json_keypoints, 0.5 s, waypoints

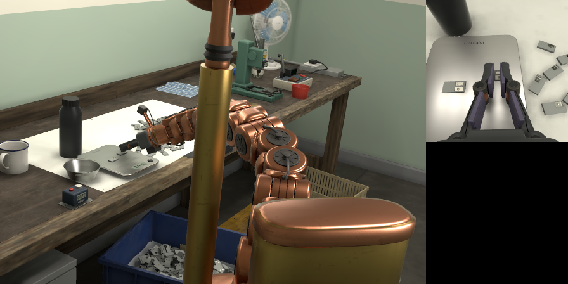R 884 215 796, 61 61 -50, 71 -71 0, 8. Camera -912 412 1488, 91 -25 -34, -23 -97 9
{"arm": {"points": [810.8, 141.3, 855.9, 874.5, 224.7, 795.9, 894.3, 204.9, 796.0]}}

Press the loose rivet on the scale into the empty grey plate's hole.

{"arm": {"points": [810.7, 142.1, 845.9, 877.2, 222.6, 785.9, 891.4, 208.5, 786.0]}}
